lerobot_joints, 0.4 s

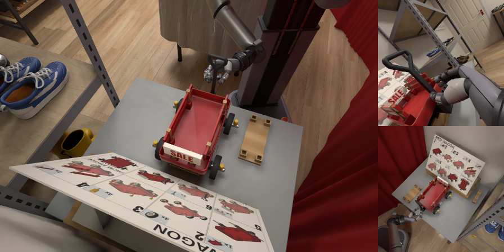R joints 132 127 -3 130 -55 96 21, 311 -405 126, 91 -42 -1, -42 -91 -2, 22, tips 12 22 104, 19 57 106, 5 56 105, -8 34 55. Torso joints 802. Base. Camera 792 -516 653, -51 3 -86, 6 100 0
{"j1.pos": 132.2, "j2.pos": 126.6, "j3.pos": -3.3, "j4.pos": 129.6, "j5.pos": -55.1, "j6.pos": 95.7, "j7.pos": 20.6, "grip.pos": 27, "thumb_x.pos": 12.5, "thumb_y.pos": 22.3, "thumb_z.pos": 104.5, "index_x.pos": 19.4, "index_y.pos": 56.7, "index_z.pos": 105.8, "middle_x.pos": 5.3, "middle_y.pos": 56.5, "middle_z.pos": 105.4, "ring_x.pos": -8.3, "ring_y.pos": 33.5, "ring_z.pos": 55.0, "t1.pos": 801.6, "forward.pos": 0.0, "left.pos": 0.0, "turn_left.pos": 0.0}

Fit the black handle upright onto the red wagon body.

{"j1.pos": 114.3, "j2.pos": 126.4, "j3.pos": 2.8, "j4.pos": 133.9, "j5.pos": -59.4, "j6.pos": 97.6, "j7.pos": 29.3, "grip.pos": 50, "thumb_x.pos": 12.5, "thumb_y.pos": 12.6, "thumb_z.pos": 104.5, "index_x.pos": 20.4, "index_y.pos": 65.3, "index_z.pos": 105.8, "middle_x.pos": 5.3, "middle_y.pos": 65.9, "middle_z.pos": 105.4, "ring_x.pos": -8.3, "ring_y.pos": 33.9, "ring_z.pos": 54.6, "t1.pos": 801.3, "forward.pos": 0.0, "left.pos": 0.0, "turn_left.pos": 0.0}
